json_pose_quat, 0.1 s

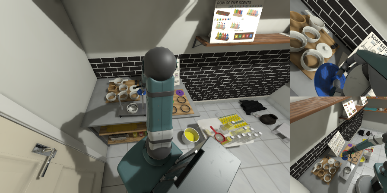R 484 -247 978, -2 0 -100, 85 -52 -2, 1, tips 18 34 107, 19 55 109, 7 45 63. Base. Head -39 49. Camera 0 123 1598, 51 -42 -75, -63 -77 0
{"arm": {"position": [0.484, -0.247, 0.978], "rotation": [0.006, -0.872, -0.490, 0.007], "gripper": 0.001, "thumb": [0.018, 0.034, 0.107], "index": [0.019, 0.055, 0.109], "middle": [0.007, 0.045, 0.063]}, "base": [0.000, 0.000, 0.000], "head": [-0.688, 0.849]}

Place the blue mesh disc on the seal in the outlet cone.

{"arm": {"position": [0.494, -0.191, 0.986], "rotation": [0.007, -0.845, -0.535, 0.004], "gripper": 0.000, "thumb": [0.018, 0.038, 0.104], "index": [0.020, 0.047, 0.104]}}
